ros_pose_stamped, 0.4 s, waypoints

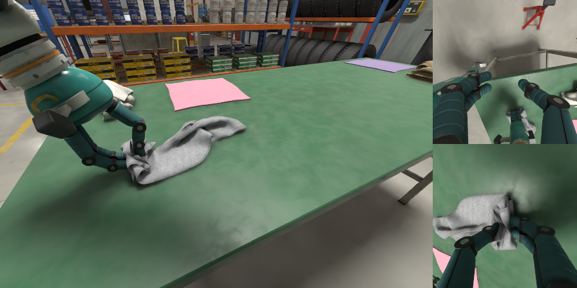R 442 85 854, 9 -34 -94, -25 90 -35, 9, tips 0 -13 146, 12 13 147, -12 14 147. L 379 341 1001, 0 0 -100, 100 -3 0, 45, tips 0 32 145, 12 -30 146, -12 -31 146. Base. Head -11 37. Camera 193 -17 1045, 78 -16 -60, -20 -98 0
right_pose: {position: {x: 0.4419, y: 0.0854, z: 0.8539}, orientation: {x: -0.133, y: 0.975, z: -0.176, w: 0.021}}
right_gripper: {position: 0.0093}
right_thumb: {thumb_x: 0.0000, thumb_y: -0.0128, thumb_z: 0.1456}
right_index: {index_x: 0.0115, index_y: 0.0134, index_z: 0.1469}
right_middle: {middle_x: -0.0115, middle_y: 0.0138, middle_z: 0.1468}
left_pose: {position: {x: 0.3791, y: 0.3410, z: 1.0006}, orientation: {x: -0.716, y: -0.698, z: -0.001, w: 0.000}}
left_gripper: {position: 0.0453}
left_thumb: {thumb_x: 0.0000, thumb_y: 0.0318, thumb_z: 0.1454}
left_index: {index_x: 0.0115, index_y: -0.0304, index_z: 0.1463}
left_middle: {middle_x: -0.0115, middle_y: -0.0309, middle_z: 0.1463}
base: {forward: 0.0000, left: 0.0000, turn_left: 0.000}
head: {pan: -0.201, tilt: 0.648}

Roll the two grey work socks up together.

right_pose: {position: {x: 0.4431, y: 0.0814, z: 0.8555}, orientation: {x: -0.134, y: 0.984, z: -0.120, w: 0.016}}
right_gripper: {position: 0.0067}
right_thumb: {thumb_x: 0.0000, thumb_y: -0.0113, thumb_z: 0.1452}
right_index: {index_x: 0.0115, index_y: 0.0116, index_z: 0.1460}
right_middle: {middle_x: -0.0115, middle_y: 0.0120, middle_z: 0.1460}
left_pose: {position: {x: 0.3793, y: 0.3410, z: 1.0008}, orientation: {x: -0.716, y: -0.698, z: -0.001, w: 0.000}}
left_gripper: {position: 0.0454}
left_thumb: {thumb_x: 0.0000, thumb_y: 0.0323, thumb_z: 0.1454}
left_index: {index_x: 0.0115, index_y: -0.0304, index_z: 0.1462}
left_middle: {middle_x: -0.0115, middle_y: -0.0309, middle_z: 0.1464}
base: {forward: 0.0000, left: -0.0001, turn_left: 0.000}
head: {pan: -0.202, tilt: 0.646}
